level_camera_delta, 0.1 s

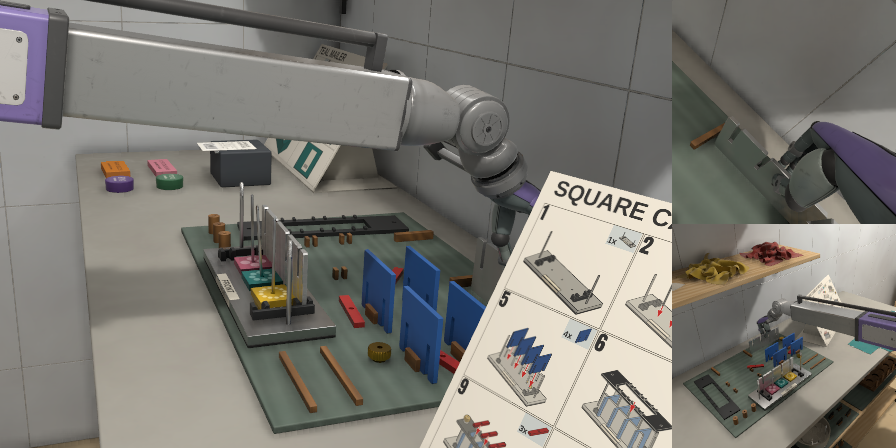R 250 346 889, 0 100 0, 89 0 45, 1, tips 15 39 121, 21 56 121, 4 54 122, -13 52 119, -28 53 107. Base. Camera 1229, 1 32 95, 100 -4 0

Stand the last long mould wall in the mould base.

R500484500500500500499t502517492i499489496m500495498r501498499l500500500 B500500500
